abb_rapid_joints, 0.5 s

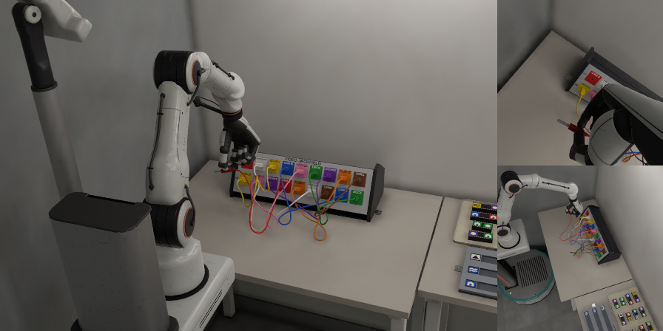R joints -7 25 99 -20 60 1, 588 82 173, -51 6 -86, 84 -14 -52, 0, tips 25 51 155, 26 78 157, 9 62 97, -14 58 86, -31 57 78. Torso joints 547. Base. Camera -962 -686 1178, 79 36 -50, 37 -93 -7
MoveAbsJ [-6.8,24.7,99.0,-19.7,59.6,1.5], vmax, fine, tool0;
g_MoveTo 0.0;
Set_thumb [24.7,51.3,154.9];
Set_index [26.0,78.3,157.0];
Set_middle [9.2,61.8,96.8];
Set_ring [-14.3,58.3,86.0];
Set_little [-30.5,56.8,77.9];
Set_torso [547.5];
Set_base [0.0,0.0,0.0];

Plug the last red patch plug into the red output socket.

MoveAbsJ [-14.7,36.0,82.6,-48.9,86.8,44.7], vmax, fine, tool0;
Set_thumb [26.9,67.6,147.0];
Set_index [29.6,62.4,148.2];
Set_middle [9.2,62.7,95.0];
Set_ring [-14.2,58.9,84.4];
Set_little [-29.7,57.8,76.6];
